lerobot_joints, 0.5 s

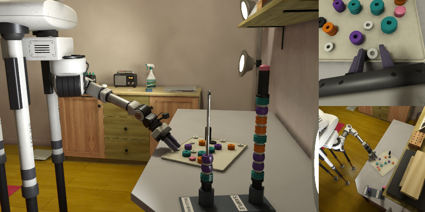R joints -101 84 116 128 128 27 -21, 665 147 24, 69 -27 -67, -36 -93 1, 35. Torso joints 671. Base. Camera 583 -1172 499, 0 98 -21, 100 -1 -1
{"j1.pos": -101.4, "j2.pos": 83.7, "j3.pos": 116.2, "j4.pos": 127.8, "j5.pos": 127.6, "j6.pos": 27.1, "j7.pos": -21.3, "grip.pos": 32, "t1.pos": 671.5, "forward.pos": 0.0, "left.pos": 0.0, "turn_left.pos": 0.0}

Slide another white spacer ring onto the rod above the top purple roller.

{"j1.pos": -101.4, "j2.pos": 84.5, "j3.pos": 115.5, "j4.pos": 128.4, "j5.pos": 126.8, "j6.pos": 27.3, "j7.pos": -21.4, "grip.pos": 0, "t1.pos": 671.5, "forward.pos": 0.0, "left.pos": 0.1, "turn_left.pos": 0.0}
